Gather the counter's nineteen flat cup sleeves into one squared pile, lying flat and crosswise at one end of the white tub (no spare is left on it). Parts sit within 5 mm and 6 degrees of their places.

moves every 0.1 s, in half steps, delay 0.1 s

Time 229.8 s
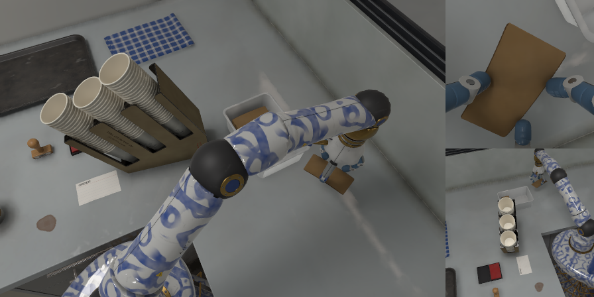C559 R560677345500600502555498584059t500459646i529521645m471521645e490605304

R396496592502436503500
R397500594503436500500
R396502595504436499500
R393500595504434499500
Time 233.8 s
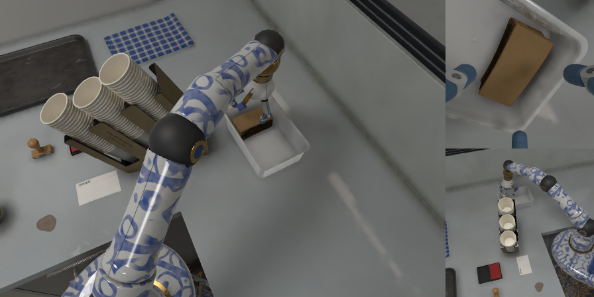C559 R517673389495599513456486589095t500445647i548528646m452528647e474604314

R507446392483500493500
R507456399484500494500
R506468422485500496500
R504478446488500496500
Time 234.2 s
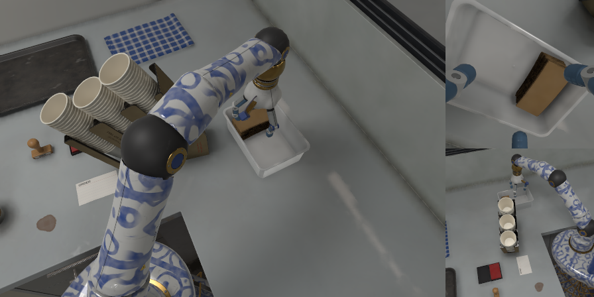C559 R519663369499600503456497590095t500445647i548528646m452528647e469591303

R502490472
hold
hold
hold
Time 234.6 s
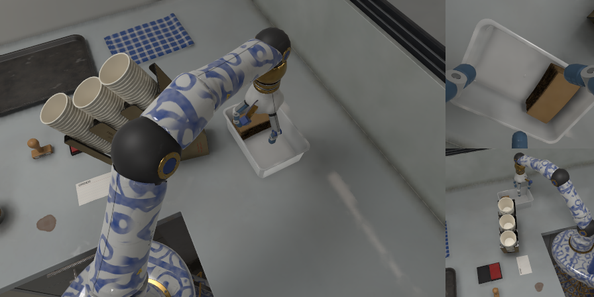C559 R519662365500600500456500590095t500445647i548528646m452528647e469590301

R499502491504514499500t500504500i497498500m502499500
R498506484510532498500t500509500i492495500m507496500
R499506474519552496500t500501500i498499500m501499500e468466461
R498510470527566496500t500504500i494496500m507496500
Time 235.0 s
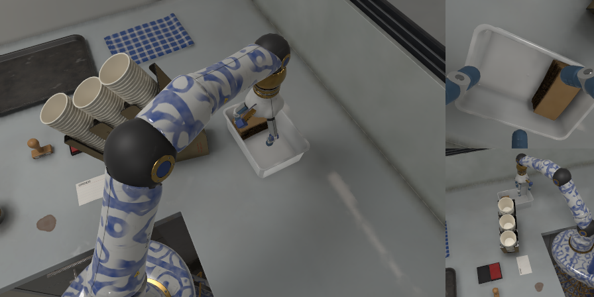C559 R519663362502600507476494597085t500450647i543525646m456525647e465586297

R498512462530576498500t500502500i498499500m502499500
R498512460534578503500t500505500i496498500m504498500
R497512461535578507500t500501500i499500500m501500500
R498512462535578512500t500504499i493496499m507496499
